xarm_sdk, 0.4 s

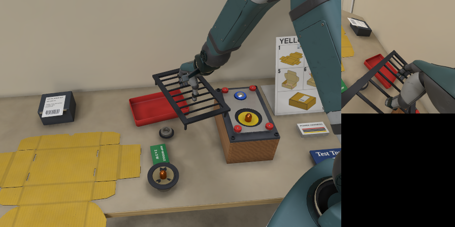R 585 -213 210, 1 1 -100, 91 -42 1, 59, tips 15 10 125, 23 84 125, 6 84 125. Base. Camera 110 386 839, 49 -53 -69, -75 -66 -3
arm.set_servo_cartesian([585.4, -212.9, 209.5, 179.7, -0.7, 65.5])
arm.set_gripper_position(523)
arm.move_thumb(14.8, 9.9, 124.5)
arm.move_index(23.3, 83.9, 124.9)
arm.move_middle(6.2, 83.9, 125.1)
base.move(0.0, 0.0, 0.0)

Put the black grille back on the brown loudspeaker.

arm.set_servo_cartesian([510.5, -284.7, 210.0, 180.1, -0.6, 55.5])
arm.set_gripper_position(390)
arm.move_thumb(15.8, 26.2, 123.3)
arm.move_index(22.8, 76.7, 124.5)
arm.move_middle(6.9, 75.8, 123.4)
base.move(-0.1, 0.0, 0.0)
